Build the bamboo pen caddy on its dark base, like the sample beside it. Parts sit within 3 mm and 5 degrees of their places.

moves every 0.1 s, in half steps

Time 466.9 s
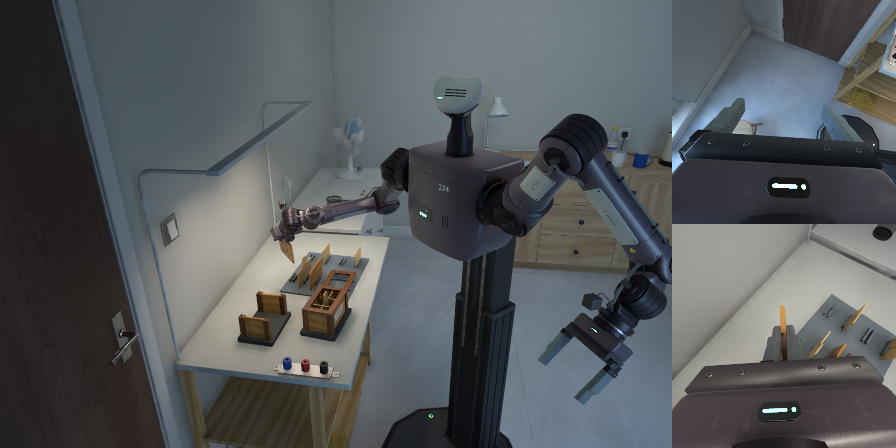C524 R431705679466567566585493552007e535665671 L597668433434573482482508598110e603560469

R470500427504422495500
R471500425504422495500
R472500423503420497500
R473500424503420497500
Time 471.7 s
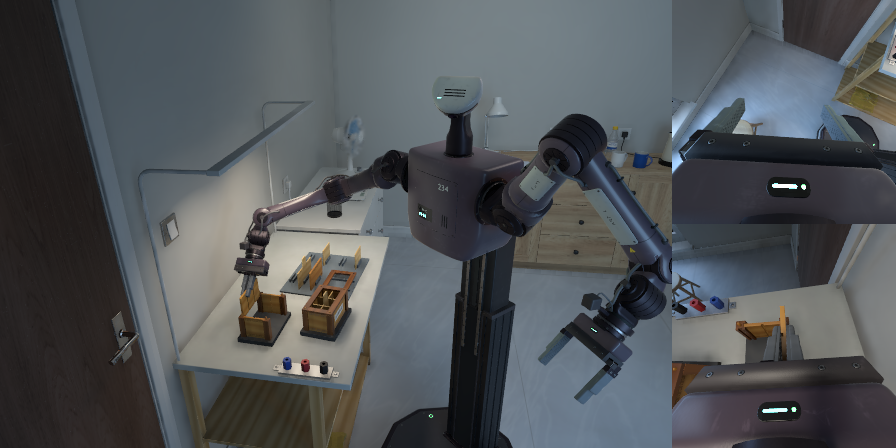C524 R406722604481567428403500526007e490648660 L596668433434573482482508598110e603560469

hold
R502500501
R503512499
R504526500497500501500e495504492
R504540501e490504486
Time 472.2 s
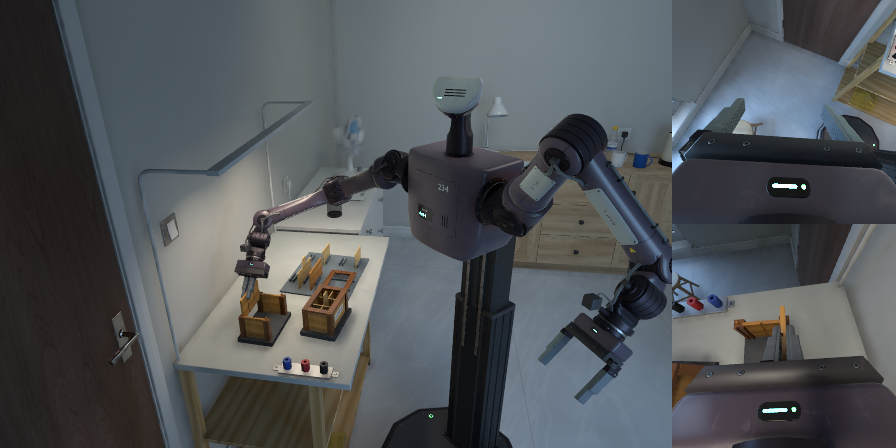C524 R406725604481566428403500526007e490649659 L597668433434573482482508598110e603560469

R502548501e488506476
R502550501e485508471
R502546501e486508469
R502534501502502501500e488510476
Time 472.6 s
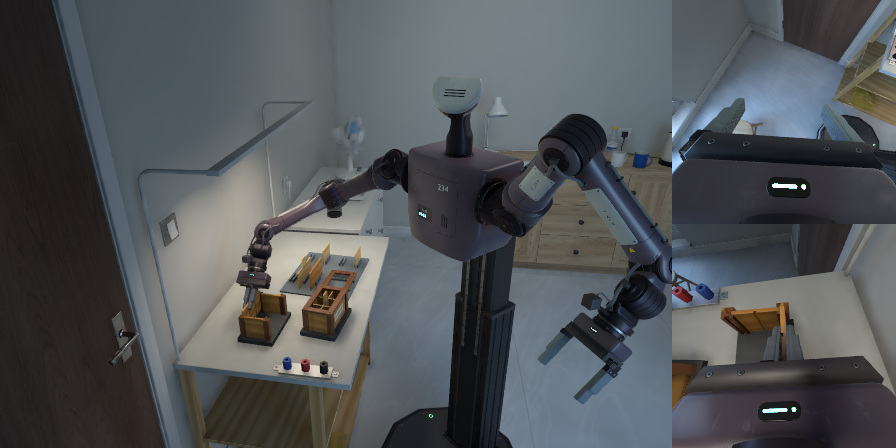C524 R406736604480566427403500526007e487651653 L596668433434573482482508598110e603560469

R502522501e492506482
Re493502489
hold
R502500501
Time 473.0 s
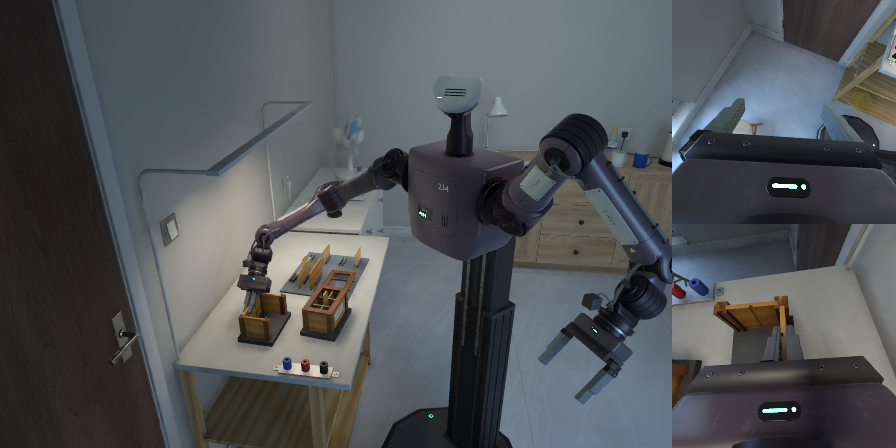C524 R406739604480566428404500526007e486651651 L597668433434573482482508598110e603560469

hold
R502500501500500500515
hold
hold
hold
